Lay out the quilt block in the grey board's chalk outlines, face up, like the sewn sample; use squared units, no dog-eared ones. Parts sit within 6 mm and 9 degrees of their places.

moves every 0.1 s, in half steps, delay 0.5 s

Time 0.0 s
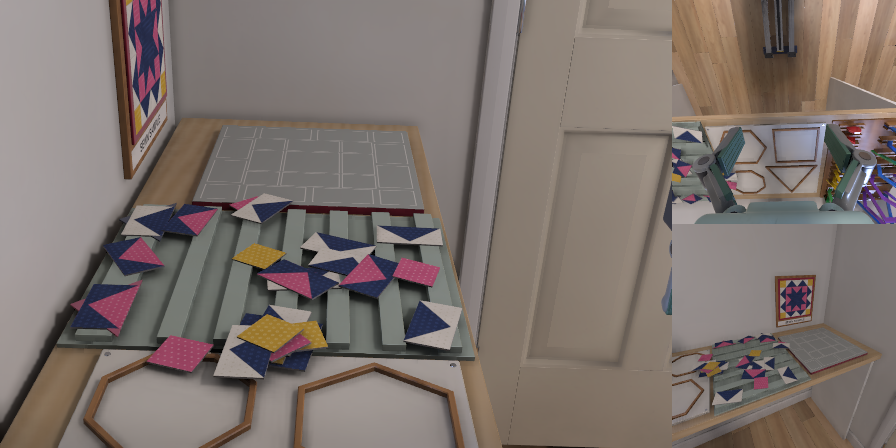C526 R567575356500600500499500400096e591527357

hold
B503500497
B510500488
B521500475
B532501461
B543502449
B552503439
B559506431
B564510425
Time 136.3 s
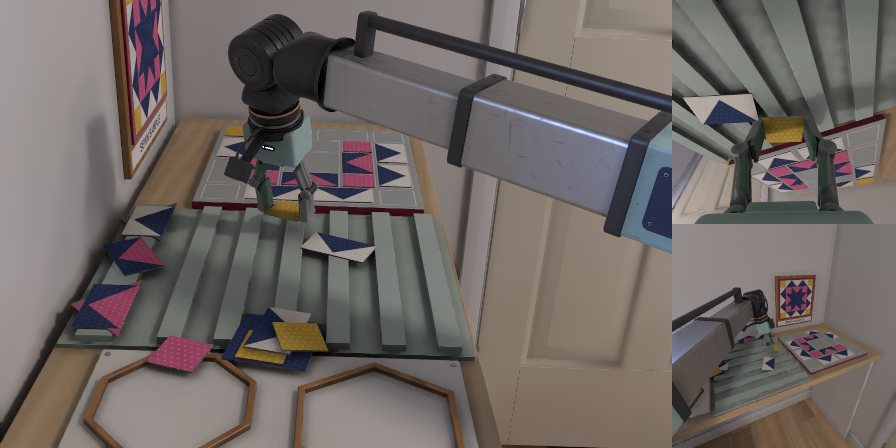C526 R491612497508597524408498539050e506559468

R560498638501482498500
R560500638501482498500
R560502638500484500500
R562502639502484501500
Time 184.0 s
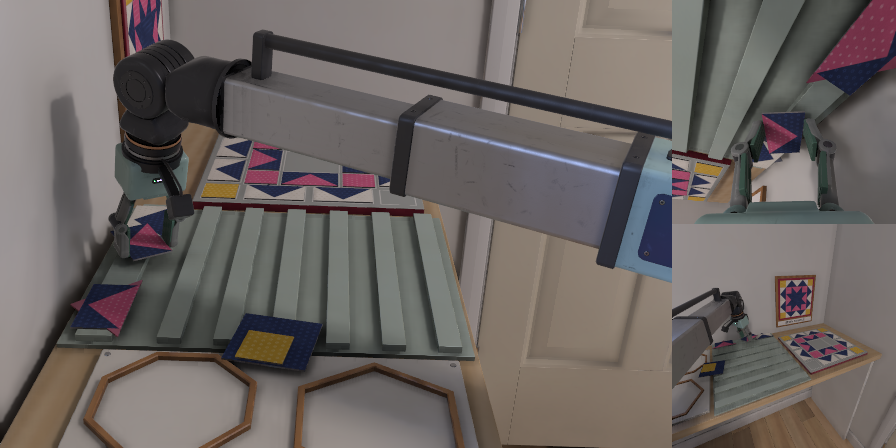C526 R448615474484597519418498442050e481561453

R570492632500466500500
R571494630500466500500
R569496629502466501500
R569498629503466499500
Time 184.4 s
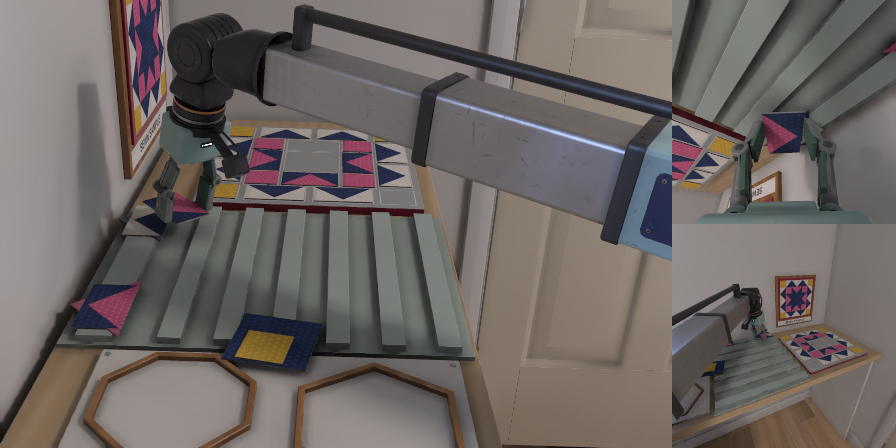C526 R458611493480597516430498429050e492558473

R568500631501466498500
R568500631500466500500
R570502632500466500500
R571504630500466500500
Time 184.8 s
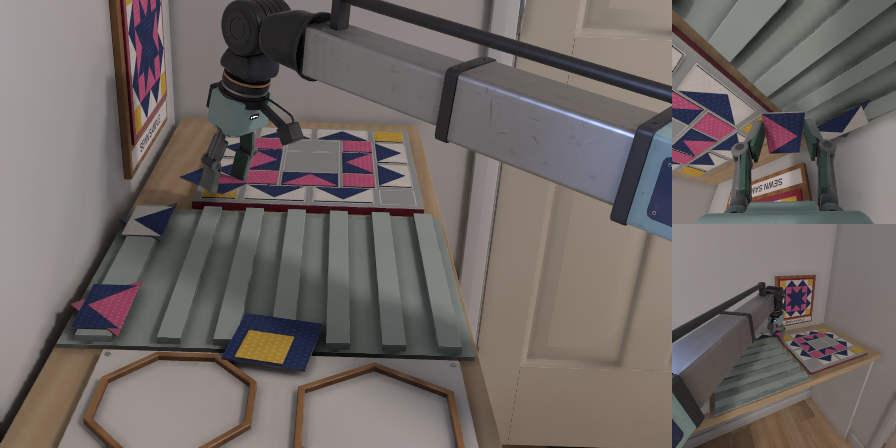C526 R468610512477597512443497418050e500557489

R571506630500466500500
R569508629500466500500
R569510629500466500500
R568514626500466500500
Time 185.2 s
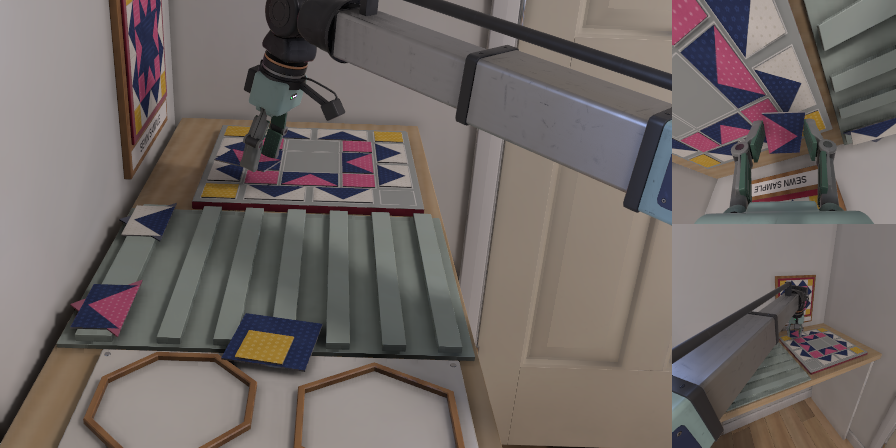C526 R480610536475597508462498408050e512557515

R560518612502470501500
R551522593502474501500
R533522563
R519520539501490498500
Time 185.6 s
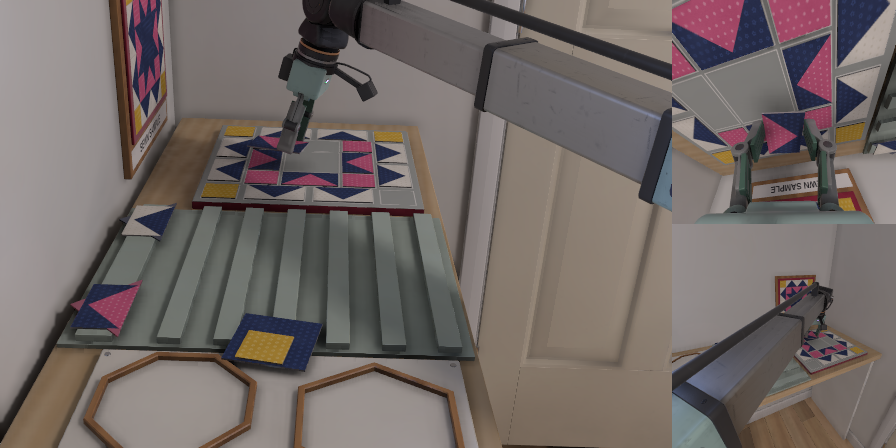C526 R491611556474596503480497402050e521558537

R510514519
hold
R502502501500498500500
R500500500
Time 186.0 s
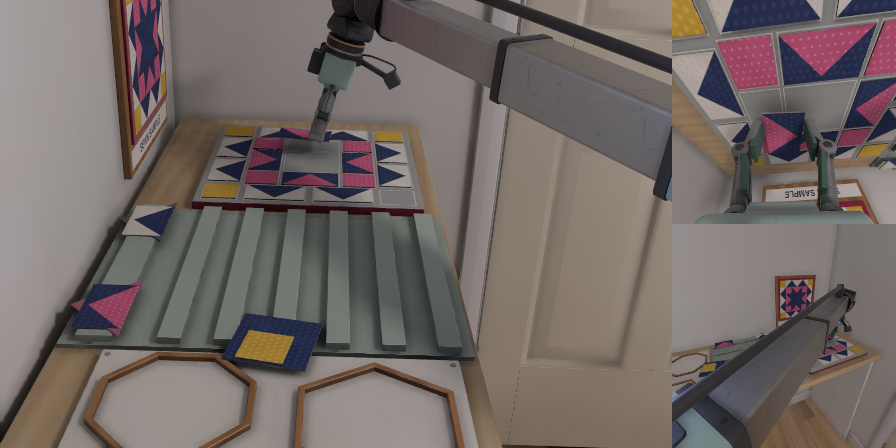C526 R499613573473596499495497400050e528560552

R500500500
hold
hold
R498508499
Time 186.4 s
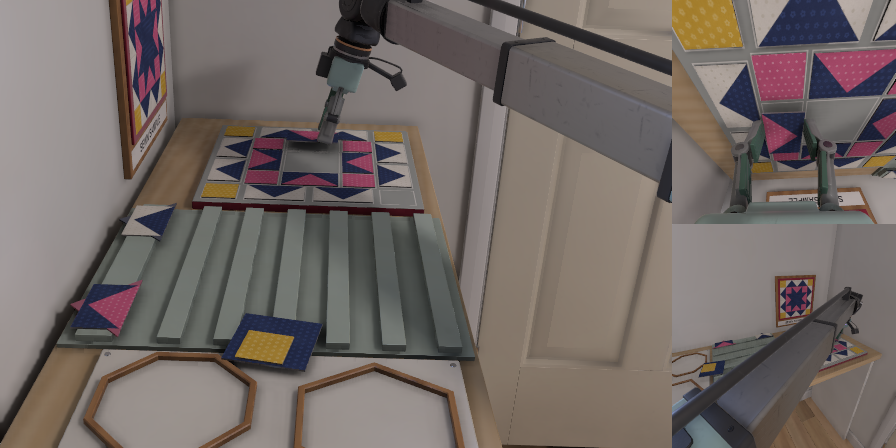C526 R502616578474597498500498400050e529562557

R498514499503498499500
R498516499
R498512499503498499510
R500508500500498500508
R500504500
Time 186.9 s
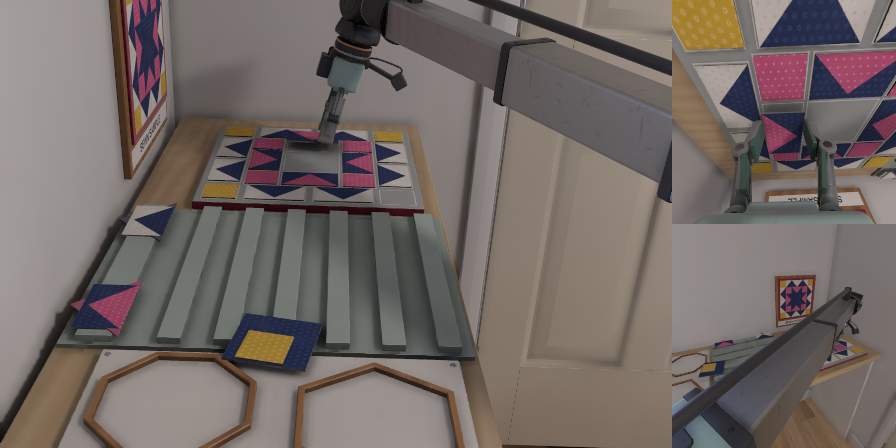C526 R502616578474596498500498400050e529562558

hold
hold
hold
R500490488501498498500
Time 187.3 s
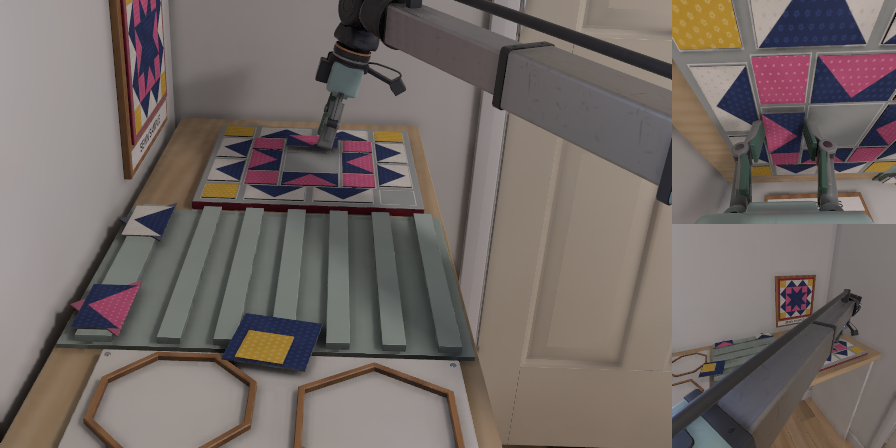C526 R502618578474597499501499400051e529564557

R498480476499494497500
R494472446501488494500
R492470422500480491500
R490472393501474489500
R487476373501468487500
R486482363503466486500
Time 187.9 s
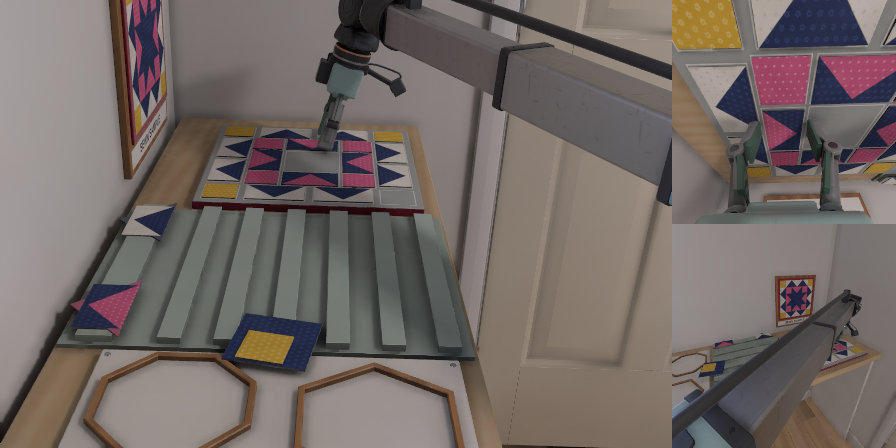C526 R502618578474597498502499400058e529564557

R486484359504466484500
R484486358504466484500
R485488356504464484500
R485492356506464485500
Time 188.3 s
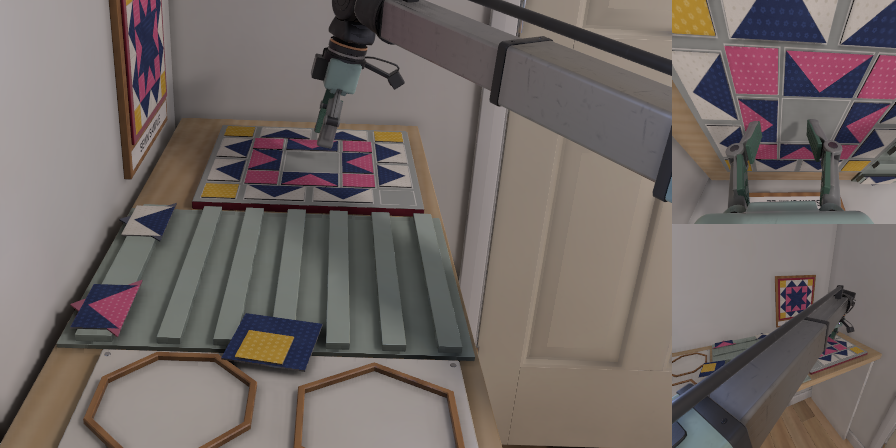C526 R501613564479598496513499401058e525558543

R485494356506464485500
R485494356506464485500
R484496358508464486500
R486496359508464486500
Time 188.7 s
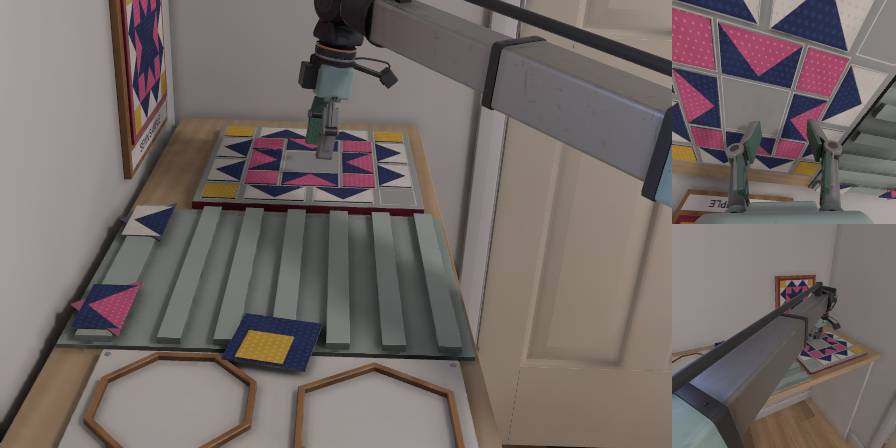C526 R499611545487599496529499404058e521556527

R484498358510466487500
R484498358510466487500
R484498358510466487500
R486500359510464490500
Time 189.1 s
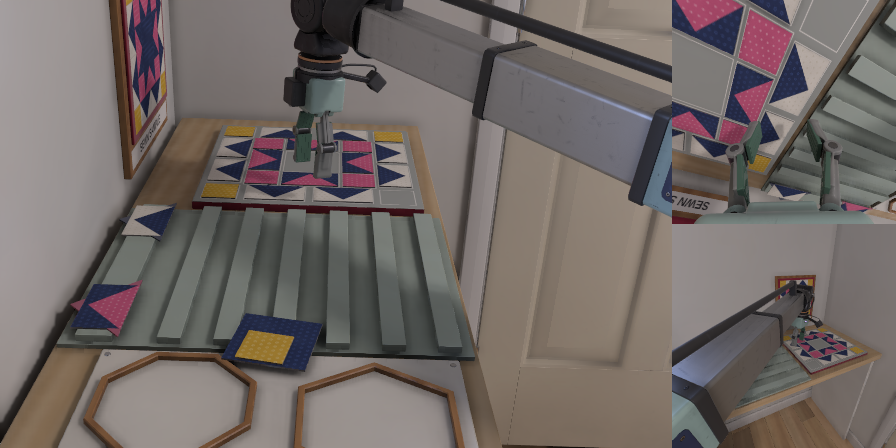C526 R497609521496600498548500412058e516555504

R486500359510464490500
R484502358512464491500
R484502358512464491500
R484504358512466491500
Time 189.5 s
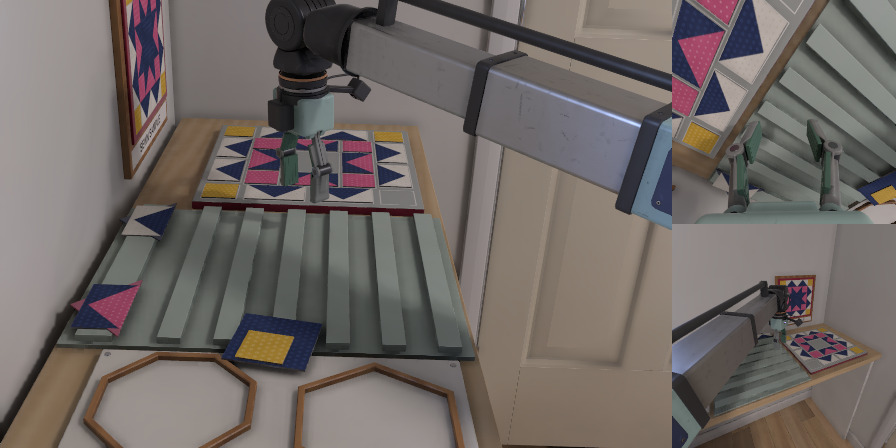C526 R494609496504600504566500425058e510555474

R484504358512466491500
R484506358514466492500
R484508358513464494500
R484510358515464495500
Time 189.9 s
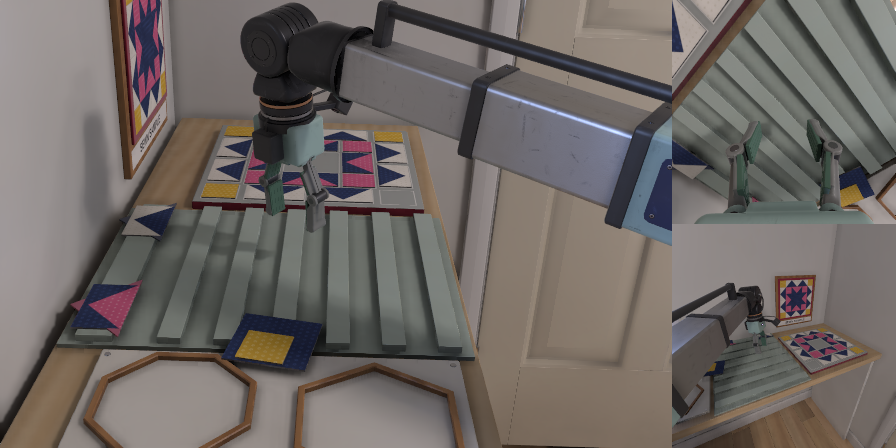C526 R492609473509599512579500439058e508556450

R484512362515464495500
R485516376514468496500
R487518398511474497500
R492518429505484498500
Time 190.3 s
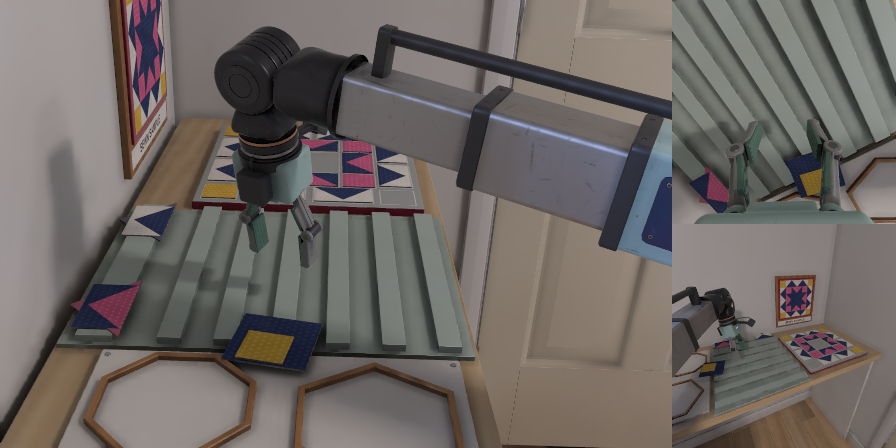C526 R490610450510597521590500456058e507557425

R495514456503490499500
R498510478
R498506492
hold
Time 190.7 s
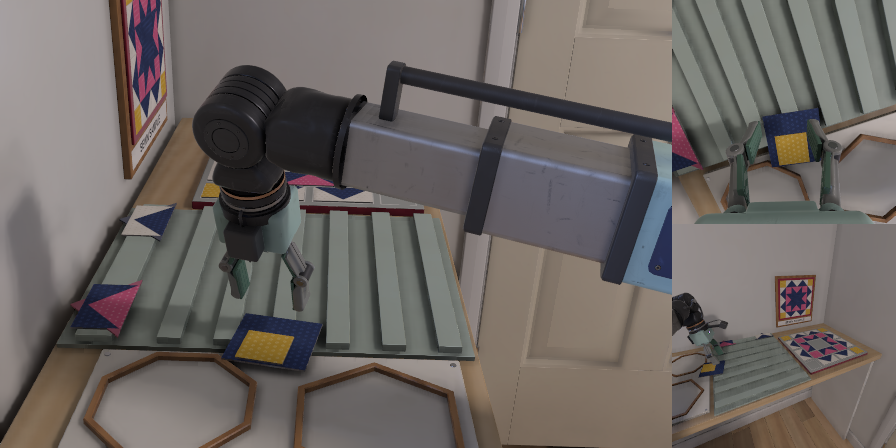C526 R488612428508595531596501474058e507560402

hold
R500500500
hold
hold
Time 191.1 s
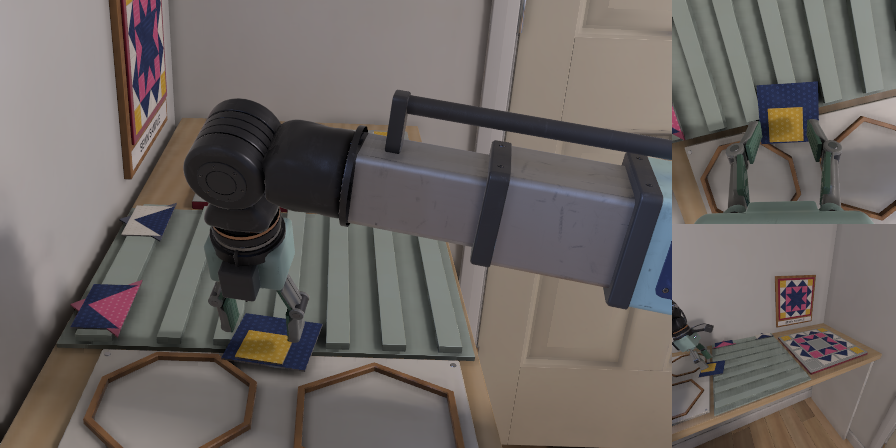C526 R487614421506594534598501480058e508562397

hold
R502508504
R505516507501498498500
R507522508
R505522507
R502518504
R501512503
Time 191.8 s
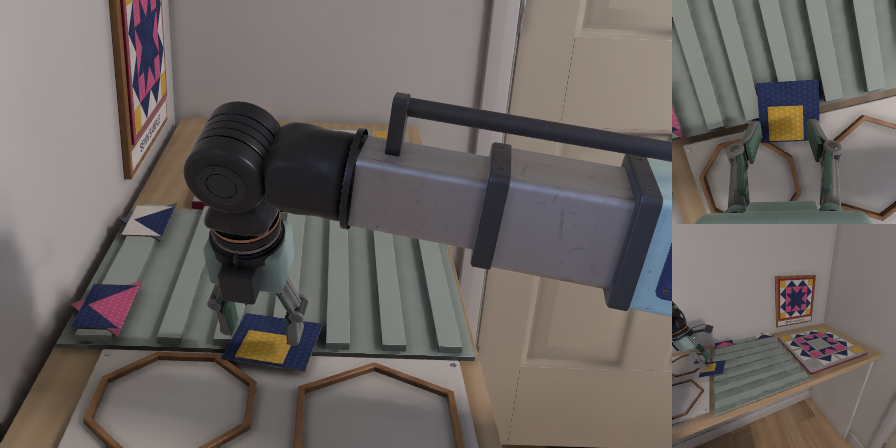C526 R487614421506594533598501480058e508562397

hold
R500502500
hold
hold
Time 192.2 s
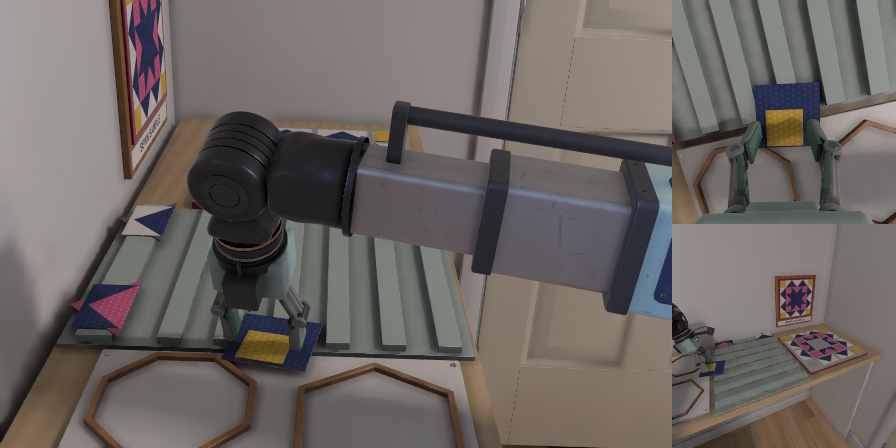C526 R488617422507594534598500480058e508566398

R500500500502500501489
hold
hold
hold
hold
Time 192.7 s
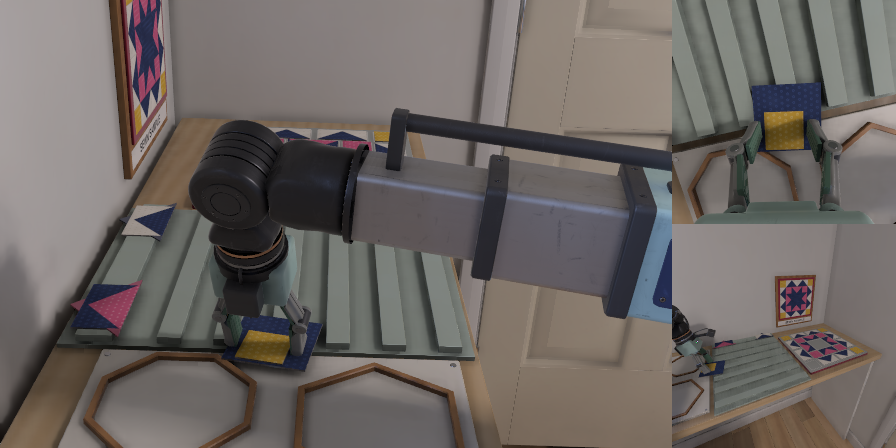C526 R488618422507594534598500480058e508566398

R500502500500500500497
hold
hold
R504490509
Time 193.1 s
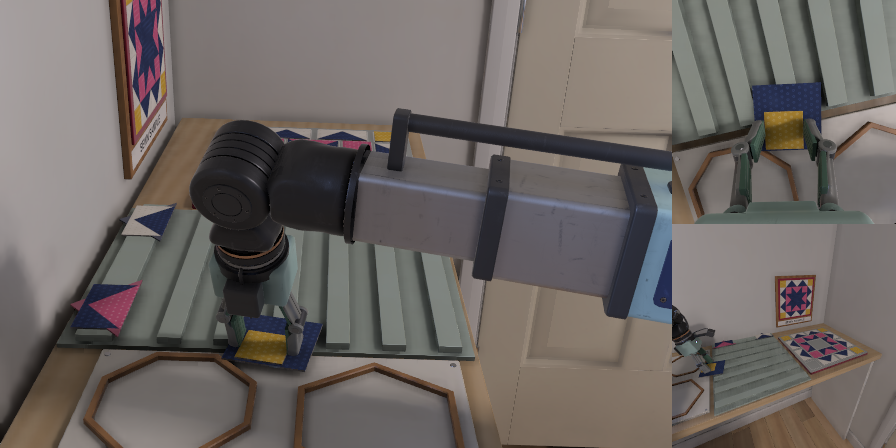C526 R488618422506594534598501480050e509566397

R509478521
R520468546498498499500
R531466571498496499500
R541470597500494500500
R549474615500494500500
R552478626500494500500
R555484630501492498500
R556488633501492498500
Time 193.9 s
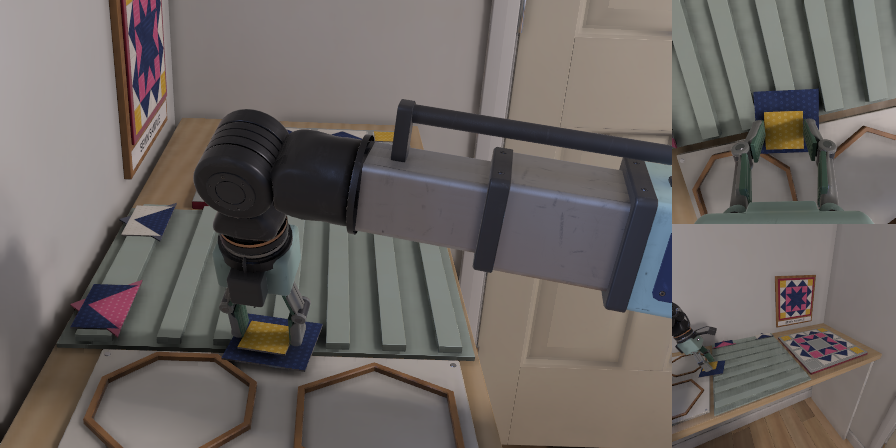C526 R489615426506594534598501481050e511563402

R556490633503492499500
R556492633502492501500
R556494633
R557496631503492499500
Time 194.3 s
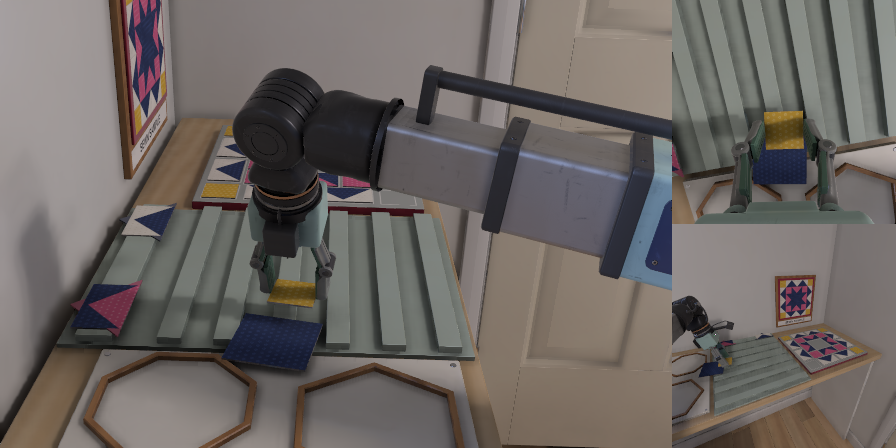C526 R497611444505594534599500484050e518559419

R557498634501492498500
R558502632501492498500
R557504634500494500500
R557506631502494501500
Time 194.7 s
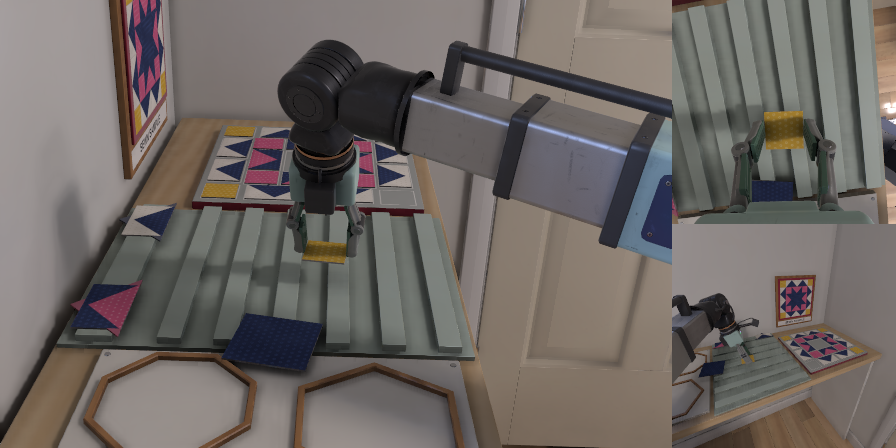C526 R504609463504594534599500488050e524559432

R556508633502494501500
R557512631503492499500
R555516630501492498500
R549520613
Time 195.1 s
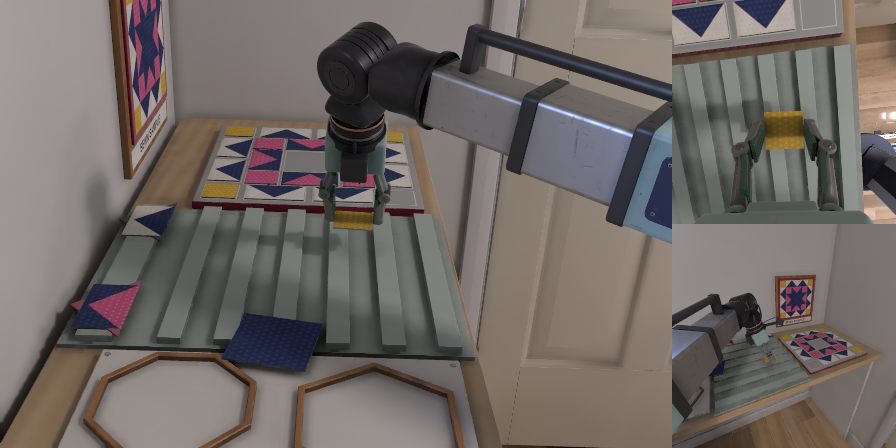C526 R514609487503594534600500493050e533558455

R539522593500494500500
R526520563
R517518539
hold
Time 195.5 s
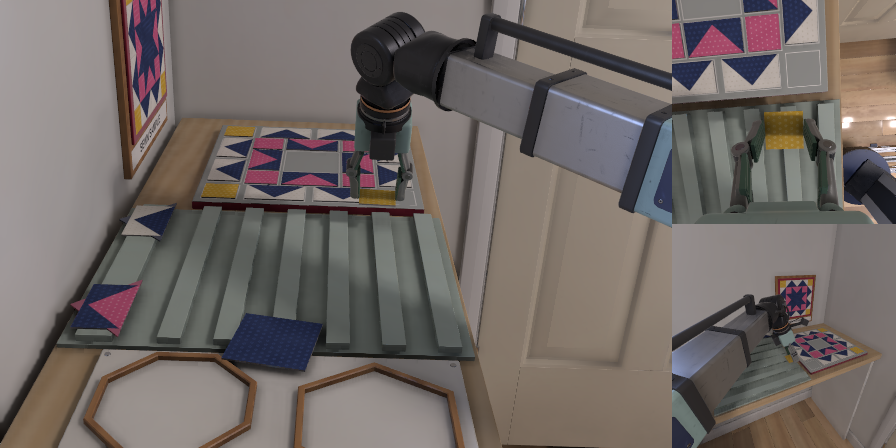C526 R523611509501594535600500497050e541560473

R503508506
hold
hold
R500502500
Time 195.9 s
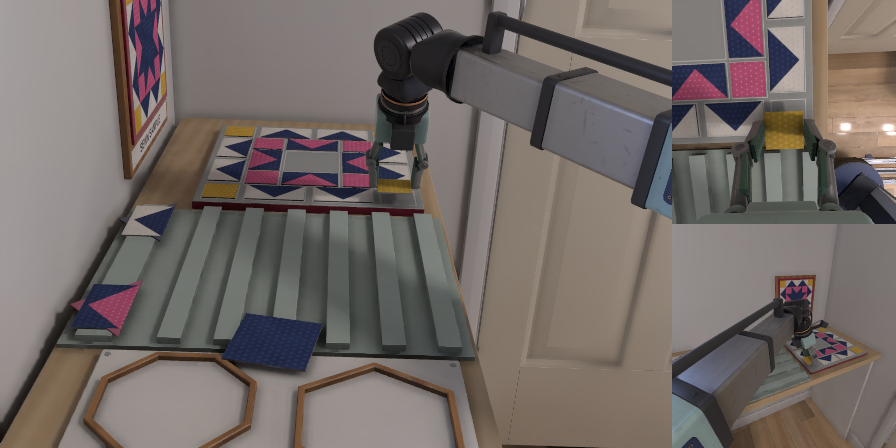C526 R529614523500594535600500500050e545562485

hold
hold
R500508500
R502516501
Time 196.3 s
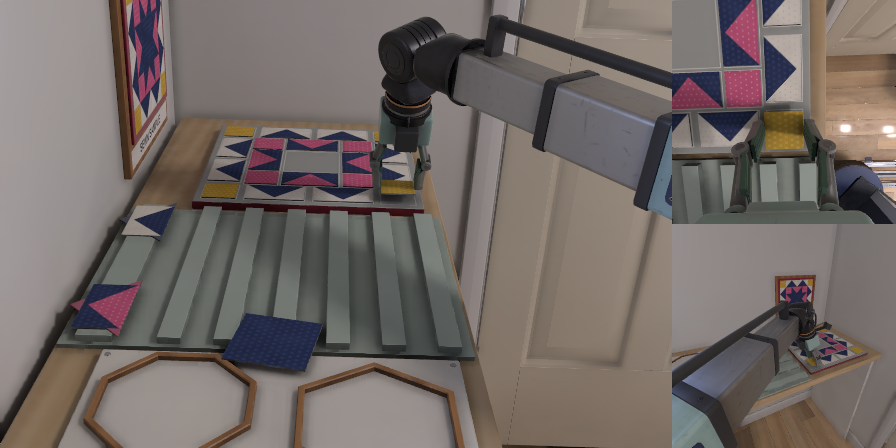C526 R529615525500594535600500500050e545563486

R502518501
R502516501499500497508
hold
hold
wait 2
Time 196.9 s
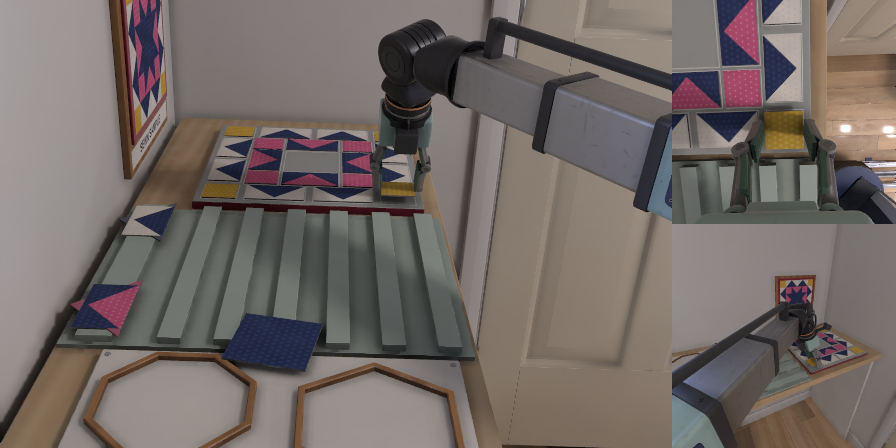C526 R530617525500594535600500500050e545565486

hold
R496488491500502500500
R491478479
R482468455
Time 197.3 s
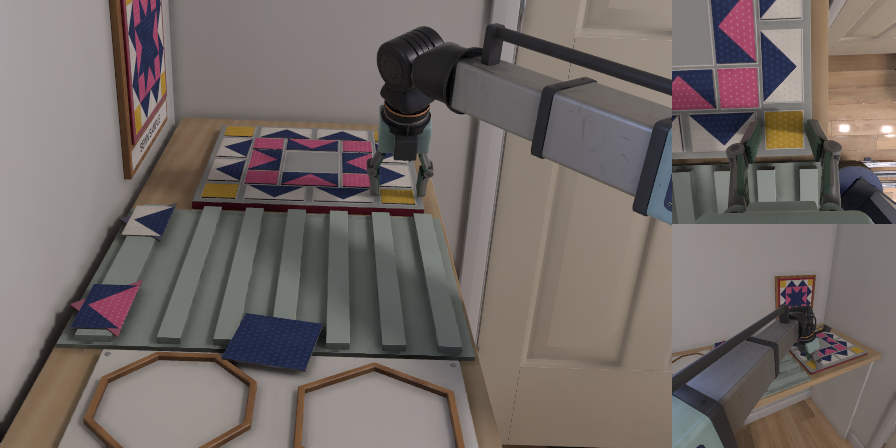C526 R530618525501594535600499500058e545566486

R472468431502504501538
R461472407500506500500
R453476388500506500500
R447482378499506502500
R446486373499506502500
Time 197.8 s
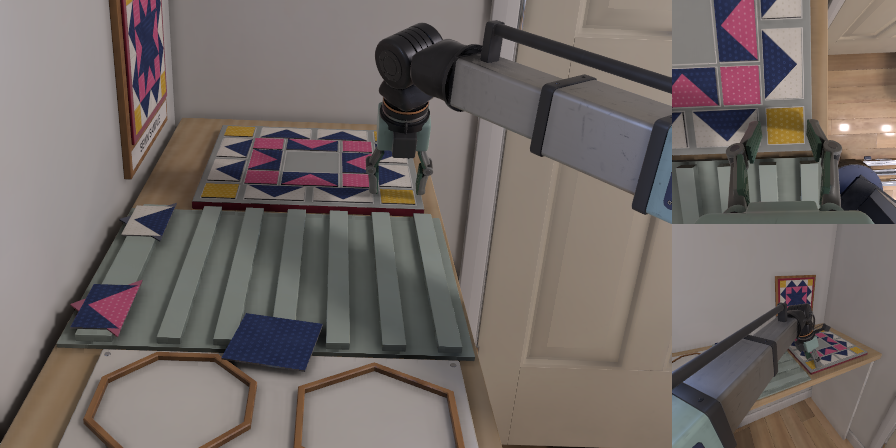C526 R529616523501594535600499499058e544565485

R447490371499506502500
R447494371500508500500
R447496371500508500500
R446500373500508500500
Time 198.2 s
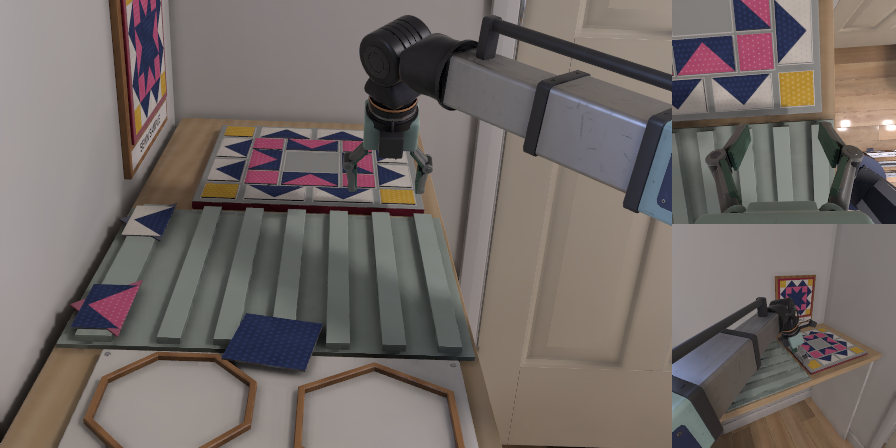C526 R522611506502594535600499496096e538560469

R446500373
R446502373499506502500
R447504371499506502500
R447506371499508502500
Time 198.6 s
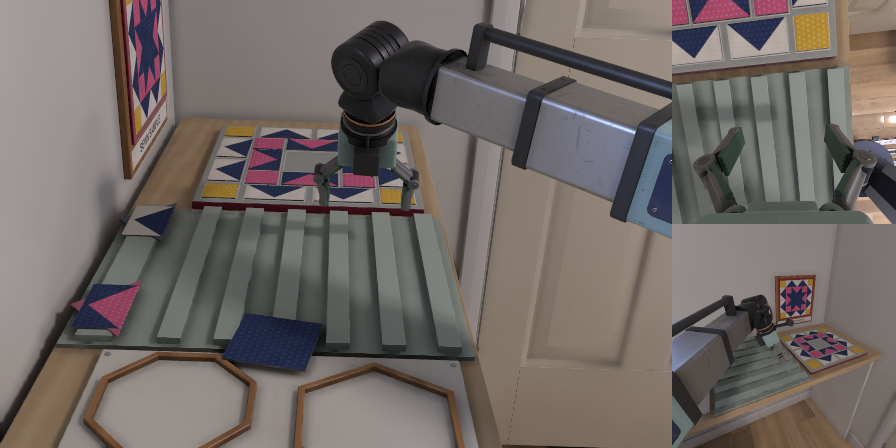C526 R514610485503594535600500492096e532559450

R447508371
R444510372500506500500
R446514373498506499500
R447518375498508499500
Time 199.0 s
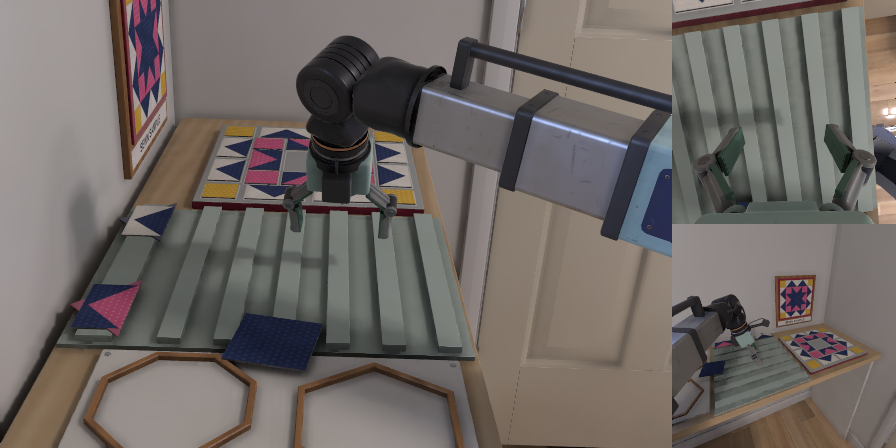C526 R505610464504594535599500489096e525559432

R455522389
R463522408499506502500
R474520437
R483516461
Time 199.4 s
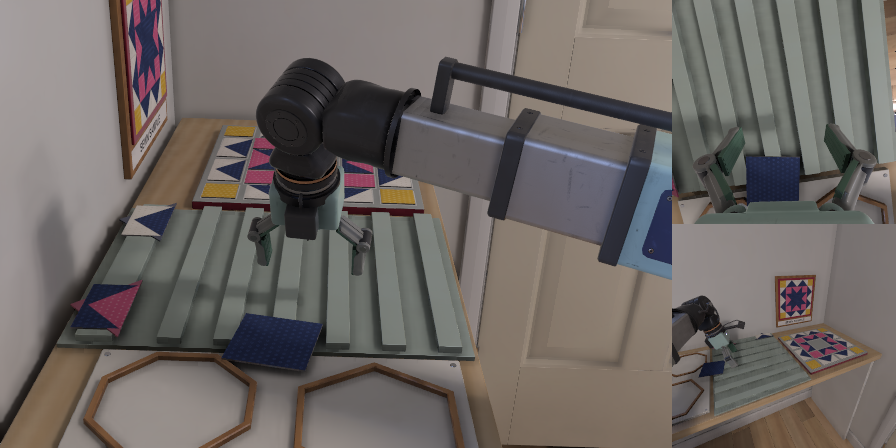C526 R497612444505593535599500485096e517561415

R492512482
hold
R499504497
hold
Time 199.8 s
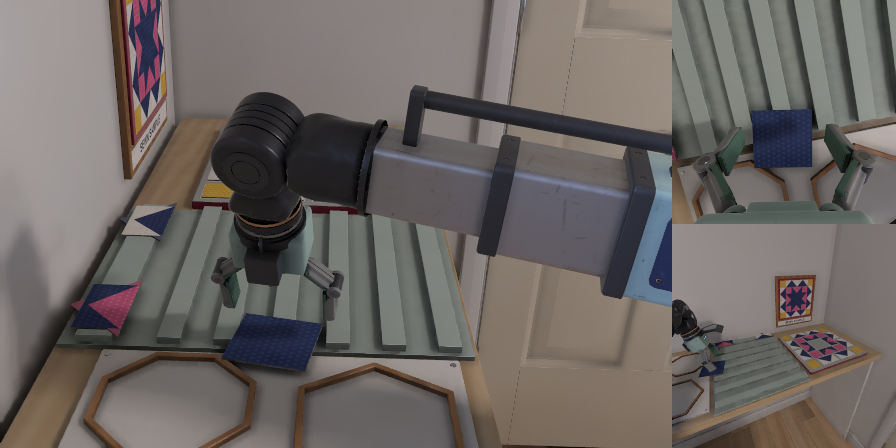C526 R490615427506594535598500482096e511563402

hold
hold
hold
R500510500
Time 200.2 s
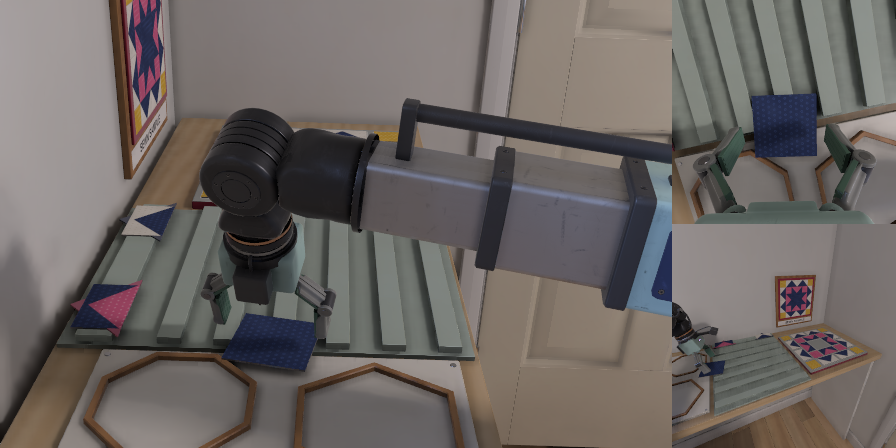C526 R489616425506594535598501481096e510565400

R500518500
R500526500498500499500
R500526500
R500520500
R500514500
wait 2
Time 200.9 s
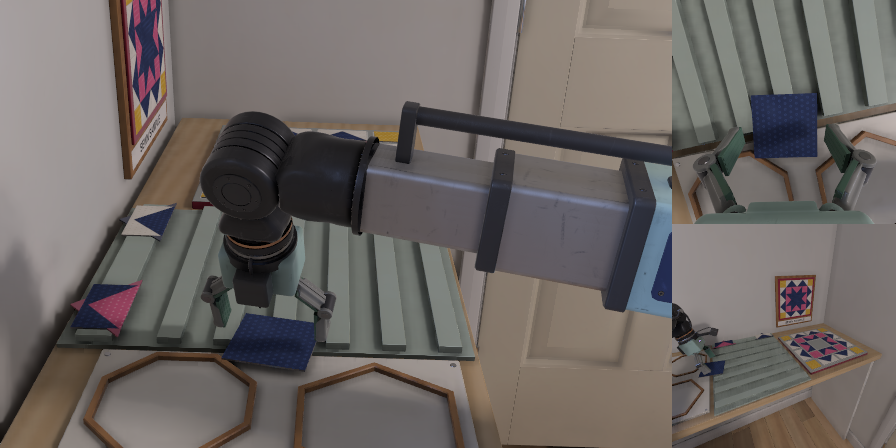C526 R489618425506594534598501481096e510567400

hold
hold
R500500500500500500489
hold
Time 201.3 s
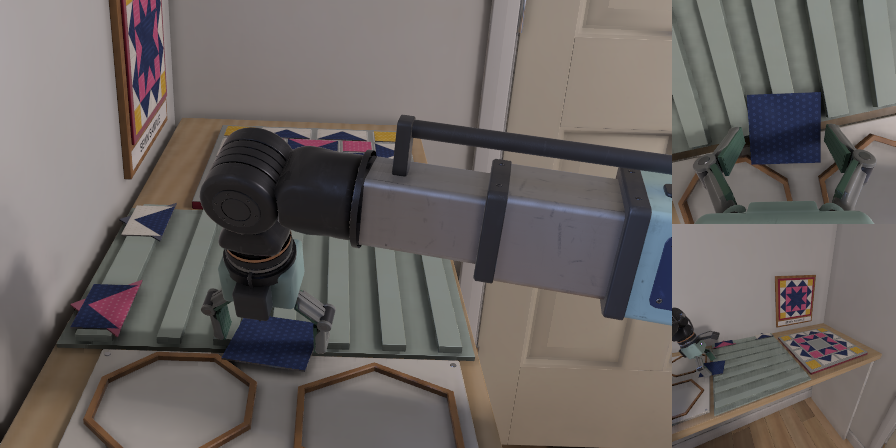C526 R489621425506594534598500481096e510569400

hold
hold
hold
hold
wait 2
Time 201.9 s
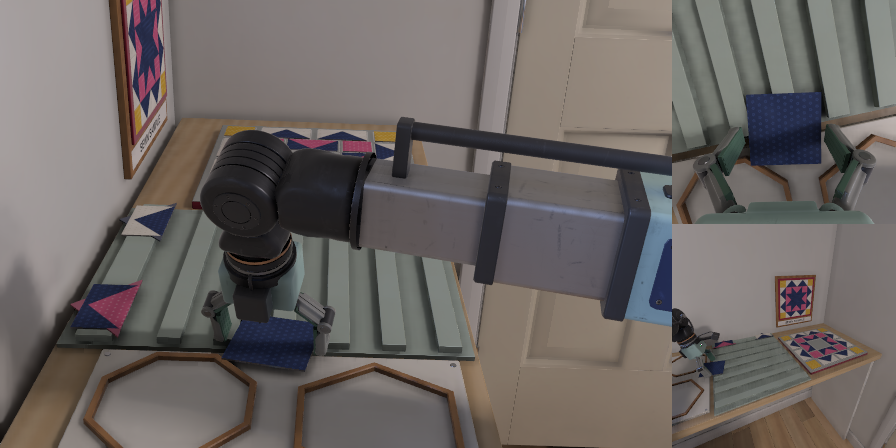C526 R489622425506594534598500481091e510569400

R501490510
R502478524500498500500
R504470550
R505468576500496500500
R507470605500496500500
R508474624
R508478636500496500500
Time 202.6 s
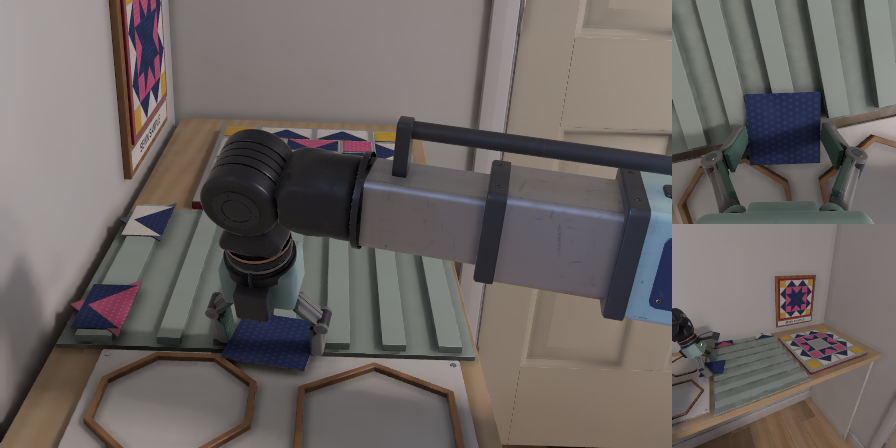C526 R489620426506594534598500481088e510568401

R508482640503494499500
R509486643503494499500
R509488643503494499500
R509492643500494500500
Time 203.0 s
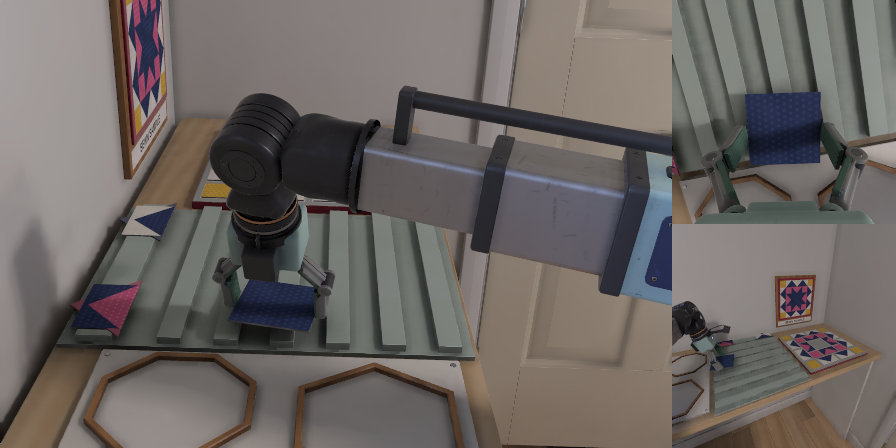C526 R490616438506594533599500483088e510565409

R509492643500494500500
R511494642500494500500
R509496641
R509498641502494501500
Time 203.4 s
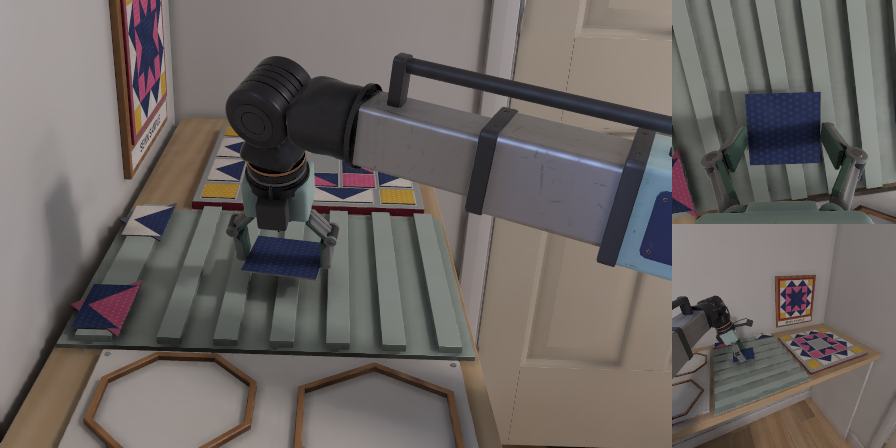C526 R491613463505594534599500487088e511562433

R509500643501494498500
R510500644501494498500
R510500644501494498500
R509502641
